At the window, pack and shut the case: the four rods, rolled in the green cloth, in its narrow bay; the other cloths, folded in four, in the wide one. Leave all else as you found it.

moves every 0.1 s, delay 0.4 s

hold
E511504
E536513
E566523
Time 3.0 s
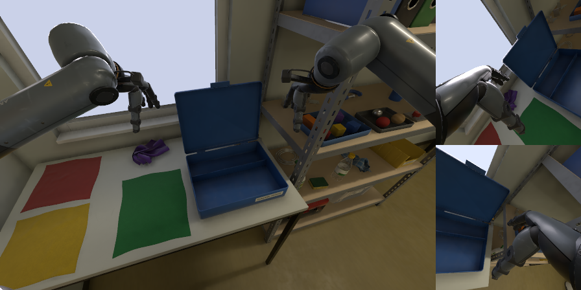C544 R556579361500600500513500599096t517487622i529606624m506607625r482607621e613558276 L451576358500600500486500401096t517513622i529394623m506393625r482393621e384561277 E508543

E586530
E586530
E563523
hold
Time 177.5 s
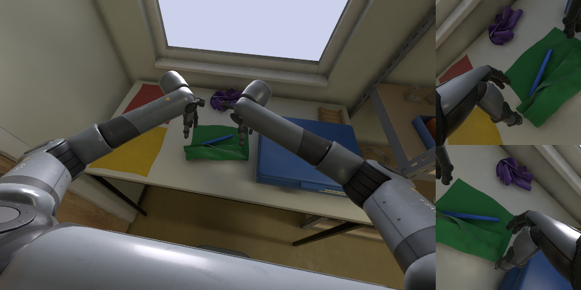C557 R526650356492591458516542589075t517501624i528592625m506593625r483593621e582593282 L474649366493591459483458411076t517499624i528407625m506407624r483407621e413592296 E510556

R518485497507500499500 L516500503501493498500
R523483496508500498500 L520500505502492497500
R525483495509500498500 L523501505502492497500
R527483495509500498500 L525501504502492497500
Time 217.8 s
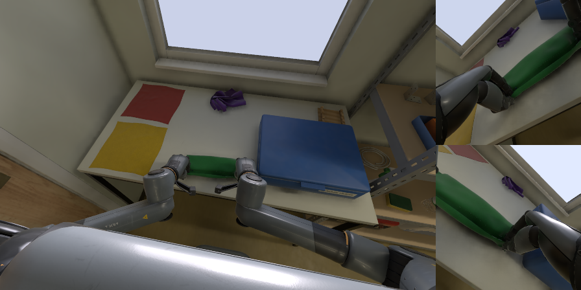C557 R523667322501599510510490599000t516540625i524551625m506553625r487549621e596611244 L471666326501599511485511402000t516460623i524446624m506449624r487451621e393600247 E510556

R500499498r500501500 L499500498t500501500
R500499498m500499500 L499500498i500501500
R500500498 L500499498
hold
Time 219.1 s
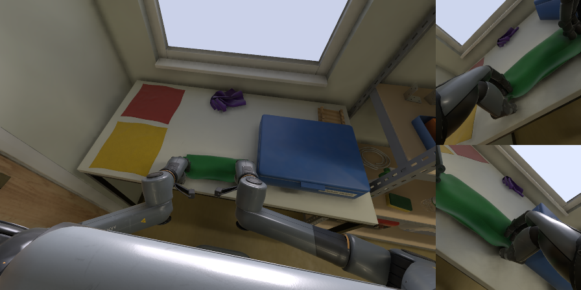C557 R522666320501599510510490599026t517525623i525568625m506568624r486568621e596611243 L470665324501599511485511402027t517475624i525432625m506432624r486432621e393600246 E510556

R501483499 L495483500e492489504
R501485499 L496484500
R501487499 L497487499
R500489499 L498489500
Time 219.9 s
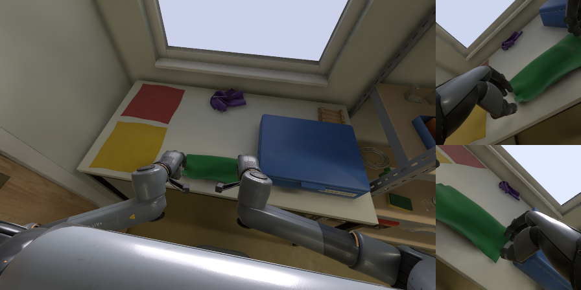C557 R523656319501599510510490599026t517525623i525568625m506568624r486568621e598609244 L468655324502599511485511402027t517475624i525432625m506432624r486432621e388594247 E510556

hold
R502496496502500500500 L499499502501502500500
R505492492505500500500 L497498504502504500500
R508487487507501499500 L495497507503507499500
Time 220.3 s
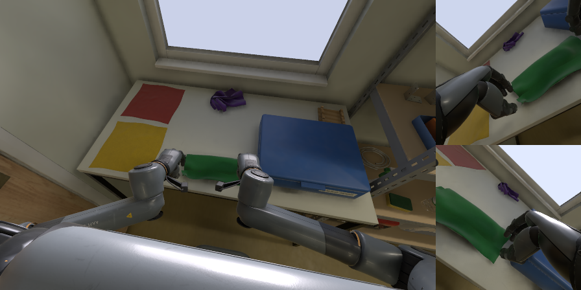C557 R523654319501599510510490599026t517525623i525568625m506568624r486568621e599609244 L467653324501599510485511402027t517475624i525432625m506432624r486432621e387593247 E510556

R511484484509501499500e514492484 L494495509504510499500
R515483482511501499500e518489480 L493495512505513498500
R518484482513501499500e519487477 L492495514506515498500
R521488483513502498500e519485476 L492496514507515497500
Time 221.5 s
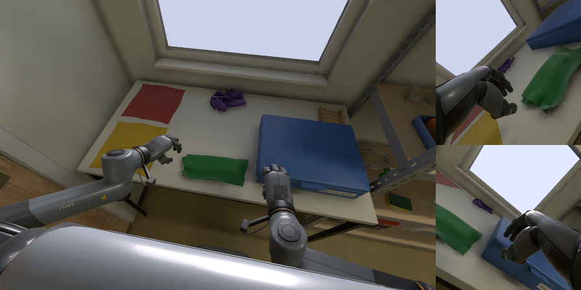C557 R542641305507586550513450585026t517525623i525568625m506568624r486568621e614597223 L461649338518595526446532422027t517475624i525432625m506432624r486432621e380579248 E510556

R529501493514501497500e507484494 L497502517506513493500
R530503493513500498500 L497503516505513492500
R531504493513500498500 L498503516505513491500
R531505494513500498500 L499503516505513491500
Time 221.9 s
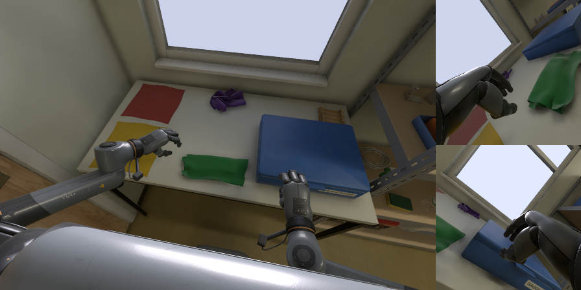C557 R554639301511575566513434574026t517525623i525568625m506568624r486568621e620587218 L460648345533590530434544439027t517475624i525432625m506432624r486432621e382583249 E510556

R529507495513501498500 L499503517505513491500
R525508496513501497500 L498504517505512491500
R519508496513500497500 L499505517504512490500
R511510498513500498500 L499505517503512490500
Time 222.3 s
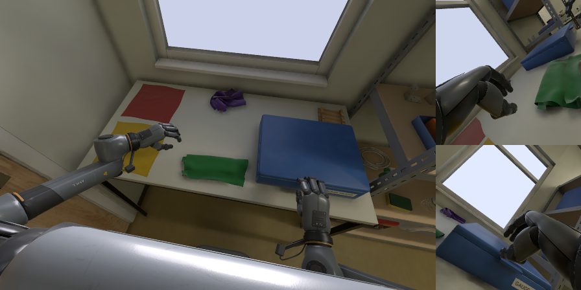C557 R567640299514559579510420558026t517525623i525568625m506568624r486568621e623581215 L460650352549582529430557457027t517475624i525432625m506432624r486432621e386589256 E510556

R505513500513500498500 L500505517503512490500
R502516501512501498500 L500506515503511491500
R501517501510501498500 L501506513503509492500
R500514501508500499500 L501504510502507494500
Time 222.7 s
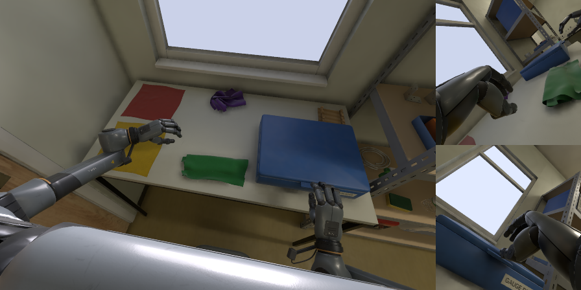C557 R577643297515542589507409541026t517525623i525568625m506568624r486568621e623582215 L460651359566572524433570474027t517475624i525432625m506432624r486432621e393595267 E510556

R500509500505500499500 L501503506501505496500
R500505500 L500501503
hold
R500500500500500500500
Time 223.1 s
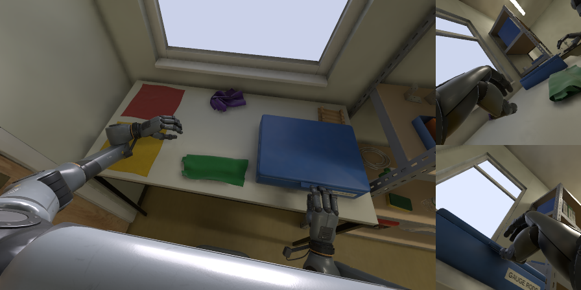C557 R578649297517526595505403525026t517525623i525568625m506568624r486568621e617592216 L460653365578561516440579488027t517475624i525432625m506432624r486432621e407600282 E510556

hold
hold
R500500501
R501500503501500500500
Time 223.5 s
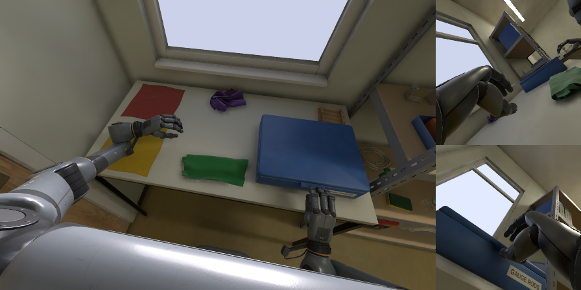C557 R578651298517523596504403522026t517525623i525568625m506568624r486568621e615596217 L460653366580559514442581490027t517475624i525432625m506432624r486432621e413601287 E510556

R501501504
R501502505501500500500
R501502505501501500500
R501501505501501500500
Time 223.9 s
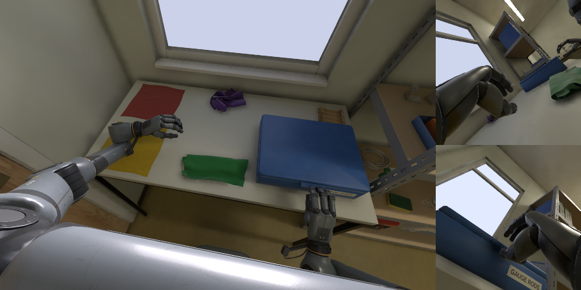C557 R578651298517522596504403522026t517525623i525568625m506568624r486568621e615596217 L460653366580559514442581490027t517475624i525432625m506432624r486432621e413601287 E510556

R501501505501500499500
R501502506501500499500
R501502506501501500500
R501502505501501500500
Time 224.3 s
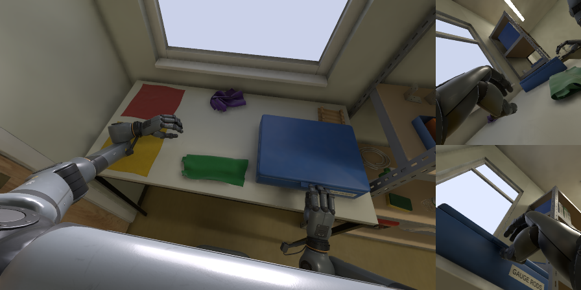C557 R578651300518520596504402520026t517525623i525568625m506568624r486568621e614597219 L460653366579559514442581490027t517475624i525432625m506432624r486432621e413601287 E510556

R501501504501500500500
R501501504501500500500
R500501503
hold
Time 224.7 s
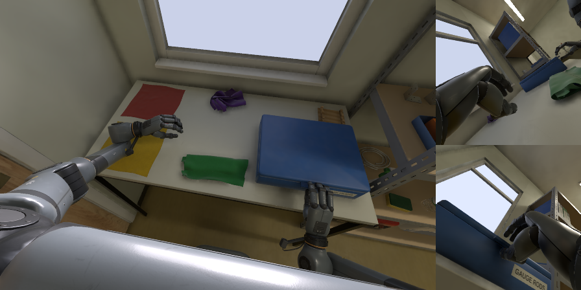C557 R579652302519519596504402518026t517525623i525568625m506568624r486568621e613599220 L460653366579559514442581490027t517475624i525432625m506432624r486432621e413601287 E510556

hold
Rt500502500i500497500m500499501r500497500
Rt500505500i499494500m500496501r500495500
Rr500495500
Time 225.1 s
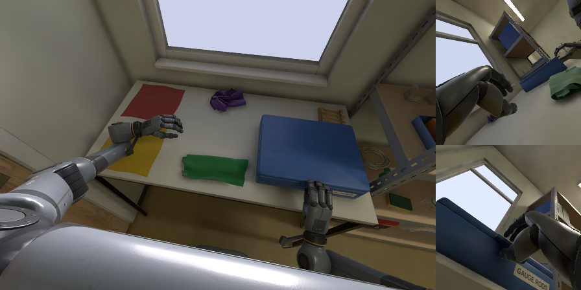C557 R579653304519518597504402517026t517525623i525568625m506568624r486568621e612600221 L460653366579559514442581490027t517475624i525432625m506432624r486432621e413601287 E510556

Rt500504500i499494500m500494500r500495500
Rt500504500i500500499m500499499r500495500
Rt500504500r500495500
Rt500504500r500494500
Rt500504500i500501500r500494500
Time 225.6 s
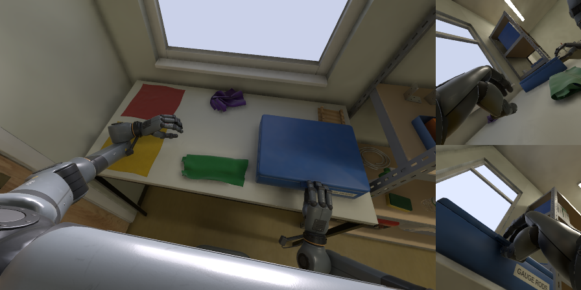C557 R579652304519518597504402517019t517529623i525564625m506565625r486563621e612600221 L460653366579559514442581490027t517475624i525432625m506432624r486432621e413601287 E510556

Rt500504500i500502500r500499500
Rt500504500r500500499
Rt500504500
Rt500502499i500499500r500502499
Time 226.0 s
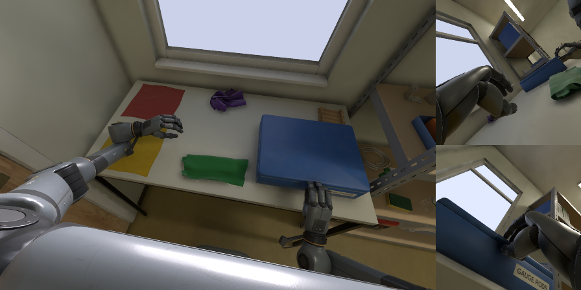C557 R579653304519518597503402517014t517534623i525564624m506565624r486558622e612600221 L460653366579559514442581490027t517475624i525432625m506432624r486432621e413601287 E510556

Rt501505498i500497500m500498500
Rt501509497i500495499m500497499r500500499
Rt501508497
Rt501508497i500497499m500496498
hold
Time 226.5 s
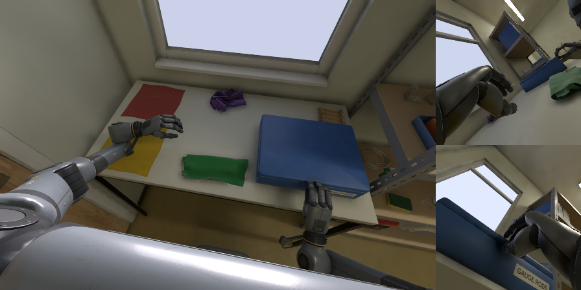C557 R579653304519518597503402517012t517537624i525565624m506565624r486559621e612600221 L460653366580559514442581490027t517475624i525432625m506432624r486432621e413601287 E510556

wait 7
R500496500
R500492500498500500500
R500488501496500500500
R500485501496500501500
R500481502495500501500
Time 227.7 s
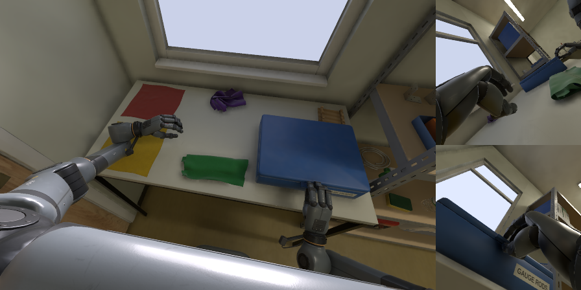C557 R579653304519517597503402517009t517538623i525562624m506565624r486559620e612600221 L460653366579559514442581490027t517475624i525432625m506432624r486432621e413601287 E510556

R500479502494500501500e515479499
R500478503494500501500
R501478504494500501500
R501478504494500501500
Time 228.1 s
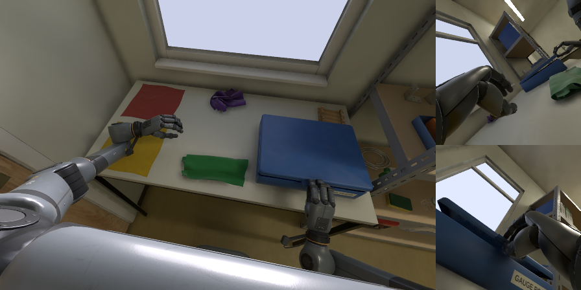C557 R579648304519522596504402521009t517538623i525562624m506565624r486559620e615596220 L460653366580559514442581490027t517475624i525432625m506432624r486432621e413601287 E510556

R500478505495500501500
R500478505495500501500m500496499
R501479506494500501500
R501479507494500501500
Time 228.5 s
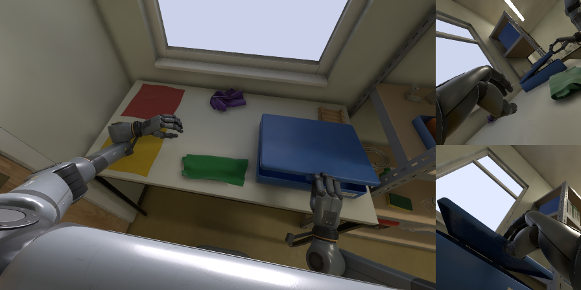C557 R579639305518531593506405531009t517538623i525562624m506565624r486559620e621586219 L460653366579559514442581490027t517475624i525432625m506432624r486432621e413601287 E510556

R501479507495500501500
R501481507495500502500
R501484506495500501500
R500487505497500501500
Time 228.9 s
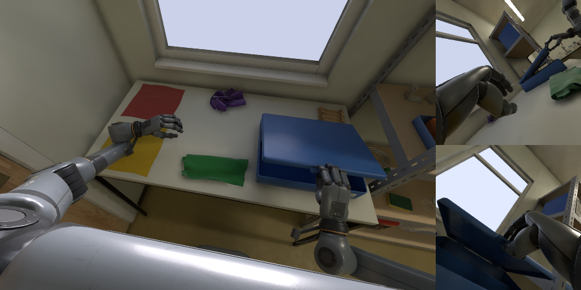C557 R580631307518539590507408538009t517538623i525562624m506564624r486559620e625577218 L460653366579559514442581490027t517475624i525432625m506432624r486432621e412601287 E510556

R500491503498500501500
hold
R500498500t501508498i500498500m500499500
Rt501507498r500499500
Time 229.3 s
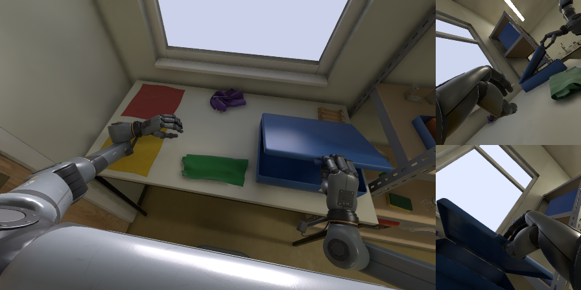C557 R580623311517547586509412547008t517538623i525562624m506564624r486559620e628568217 L460653366580559514442581490027t517475624i525432625m506432624r486432621e413601287 E510556

hold
R500499500t501507498m500499500
R500496502499500500500
R500492504497500500500i500498499
R501486507496500500500t501508498
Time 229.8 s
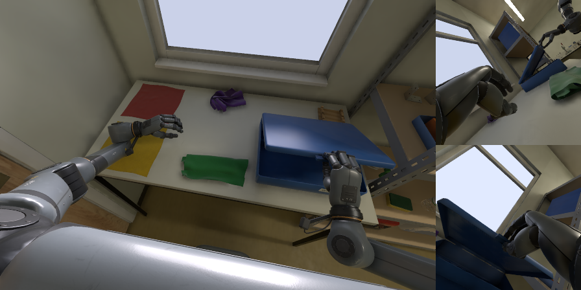C557 R580620311517549585510413548005t516539622i525561624m506562624r486561621e628566217 L460653366579559514442581490027t517475624i525432625m506432624r486432621e413601287 E510556

R502482510495500501500
R502479513493500502500i500497500
R502476515492500502500m500499500
R502476517492500501500t502507497r500498499
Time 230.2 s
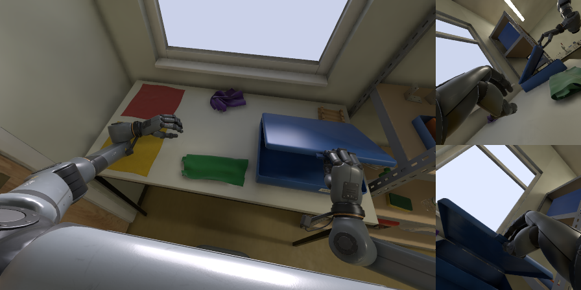C557 R581618313517552584510414551005t516540623i525561624m506561624r486560621e628564218 L460653366579559514442581490027t517475624i525432625m506432624r486432621e413601287 E510556

R503476518492500501500t502508497i500496499m500498500
R503477518492500502500
R502478519493500502500
R503479520493500501500r500499500
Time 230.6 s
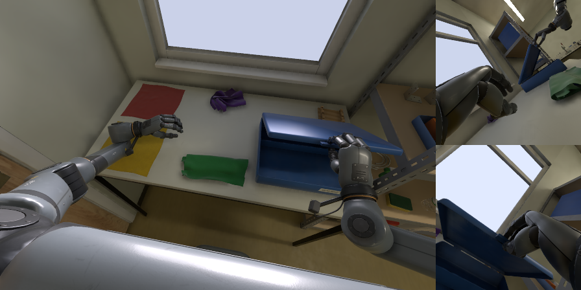C557 R582609318515561578511420560004t516540623i525561624m506562624r486561621e630554219 L460653366580559514442581490027t517475624i525432625m506432624r486432621e413601287 E510556

R503479520492500501500
R503480521492501501500
R503481522492501502500r500498499
R503482523492500502500
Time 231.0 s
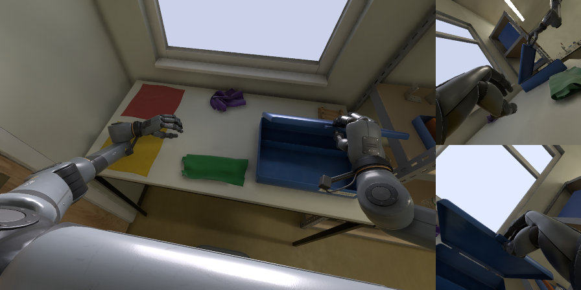C557 R583601325514569571513427568004t516540623i525560624m506561624r486560621e629543220 L460653366579559514442581490027t517475624i525432625m506432624r486432621e413601287 E510556

R503482523493500501500
R504483524493500501500
R504484525493500502500e501505515
R504485525493500502500
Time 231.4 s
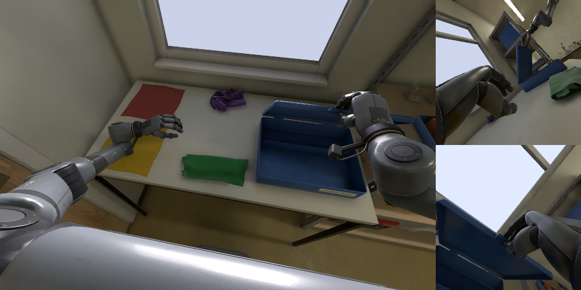C557 R585593334513578562515437576004t516540623i525560624m506561624r486561621e629538222 L460653366579559514442581490027t517475624i525432625m506432624r486432621e413601287 E510556

R504486525492501501500
R504487526492501501500
R504488526493500501500m500498499
R504489526493500501500
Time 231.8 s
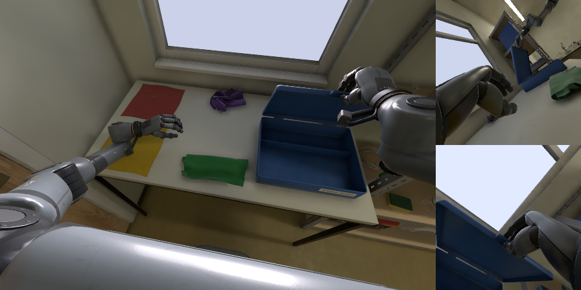C557 R587586345510585551516448584004t516540623i525560624m506561624r486561621e629540226 L460653366579559514442581490027t517475624i525432625m506432624r486432621e412601287 E510556

R504490527492501501500
R504491527492501502500
R504492527493500502500r500498500
R504493528493500501500
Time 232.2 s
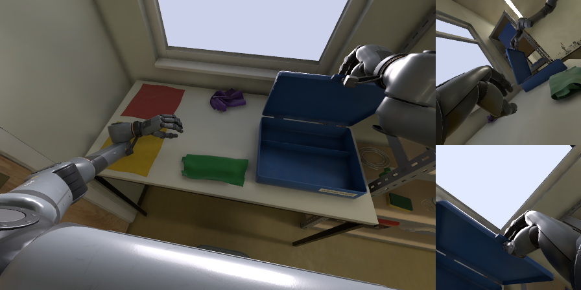C557 R589582356508591540517459590004t516540623i525560624m506561624r486561621e629544236 L460653366579559514442581490027t517475624i525432625m506432624r486432621e412601287 E510556

R504494528492501501500
R504496528492501501500r500497499
R504497528493500501500e486499530
R504498528493500501500e484497530
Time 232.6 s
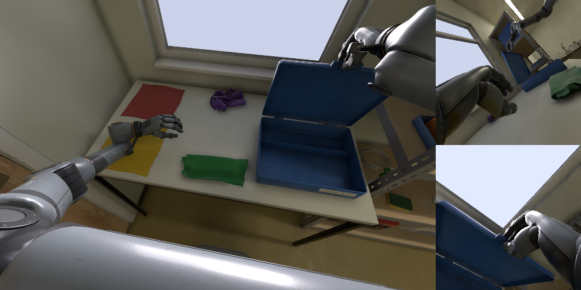C557 R591579367505596529518471594004t516540623i525560624m506561624r486561621e627547248 L460653366579559514442581490027t517475624i525432625m506432624r486432621e412601287 E510556

R504499528493501501500
R504501525493501501500
R503501522494501500500
R503501517496501500500
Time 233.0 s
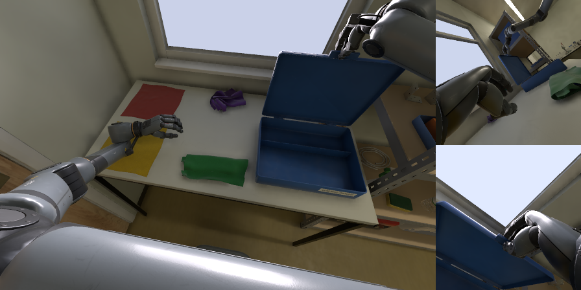C557 R593578379503599517518483597004t516540623i525560624m506561624r486561621e622548262 L460653366579559514442581490027t517475624i525432625m506432624r486432621e412601287 E510556

R502501511497501500500
R501500505
hold
hold
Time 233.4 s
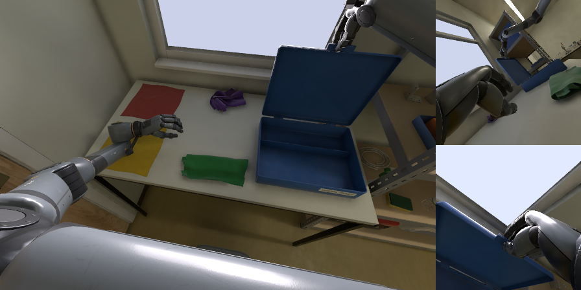C557 R594578389501600507519493598004t516540623i525560624m506561624r486561621e614547274 L460653366579559514442581490027t517475624i525432625m506432624r486432621e412601287 E510556

R500500500t502506498i500497499m500499499r500498499
R500500501t501502500i500499500m500499500r500499500
R500499501t500499500i500501500m500501500r500501500
R500499501t500499500i500501500m500501500r500501500
R501499501t500498500i500502500m500502500r500502500
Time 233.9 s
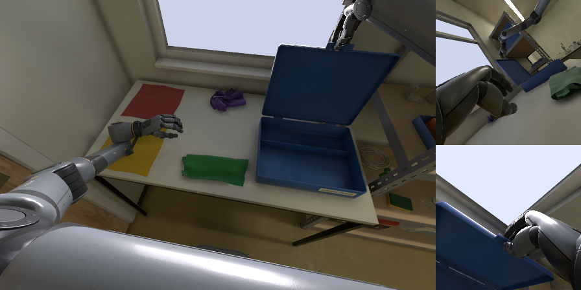C557 R595579391501600505519495598004t516540623i525560624m506561624r486561621e611547278 L460653366579559514442581490027t517475624i525432625m506432624r486432621e412601287 E510556

R501499501t500498500i500503500m500503500r500502500
Rt500492500i501506500m500506500r500505500
Rt500485500i501511500m500511500r499510499
Rt501485500i501510500m500509500r499506499
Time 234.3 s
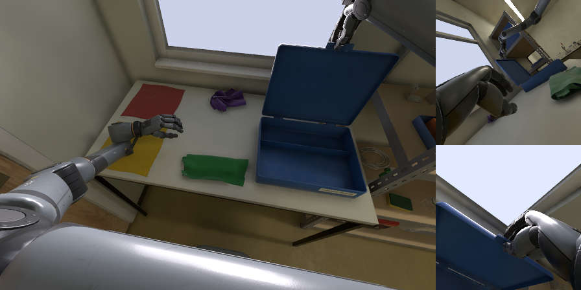C557 R595578392501600505519495598007t516538623i525562624m506562624r486563622e611547279 L460653366579559514442581490027t517475624i525432625m506432624r486432621e413601287 E510556

Ri501506500m500505500r499507499
Ri500501500r500502500
R500496500 L500500499500499500500t500504500i500495500m500495500r500495500
R500489500 L499498498500498502500
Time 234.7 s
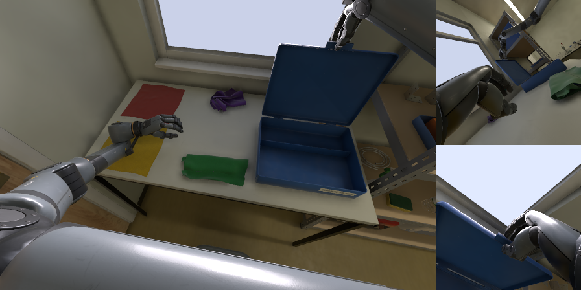C557 R595578392501600505519495598020t516531623i525568624m506568624r486568622e611547279 L460653366579559514442581490027t517475624i525432625m506432624r486432621e413601287 E510556

R497484496 L499496495499496504500t500504500
R492482489500499500500 L499495492499494505500
R484486481 L499494490499492506500
R475493473499499501500 L500492489498490507500
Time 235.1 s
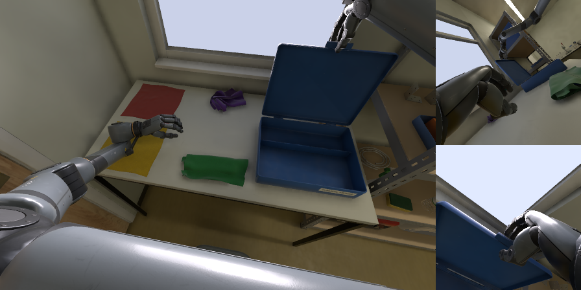C557 R595578392501600505520495598035t517521623i526573624m506574625r485574621e611547279 L460653366579559514442581489028t517475624i526431625m506431624r485431621e412601286 E510556

R469501470498499501500e511498486 L500492488498490507500
R466506470498498500500e509498488 L500494487498490507500
R465512472e508501489 L500496488497489507500
R466520475498499500500 L500498487496489507500
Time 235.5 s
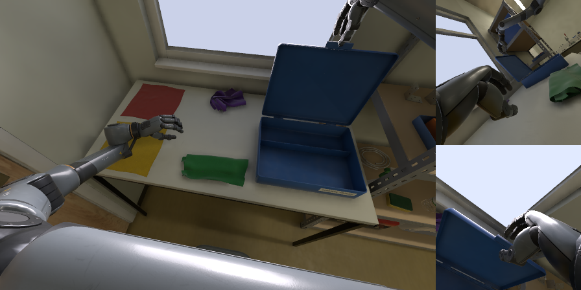C557 R591571388501600505519495598035t517521623i526573624m506574625r485574621e613545277 L460651364573565520437576483036t517479624i526427625m506427624r485427621e402598277 E510556

R468525478498499501500 L501499487496490507500
R471529480498499501500 L502499487496490507500
R473533481 L503499487496489507500
R473535481499499500500 L503498486496489507500
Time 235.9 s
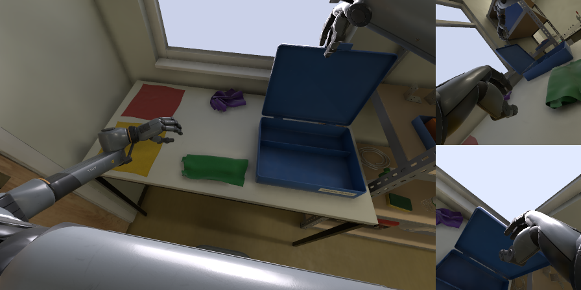C557 R577574376501600504517496599035t517521623i526573624m506574625r485574621e617545271 L460649359562574528433567469036t517479624i526427625m506427624r485427621e392594265 E510556

R474534481499499500500 L504499485496490506500
R474534481499499500500 L504499486496490506500
R475535480e498514501 L504500486495489506500
R476535479499499500500 L504499486495489506500
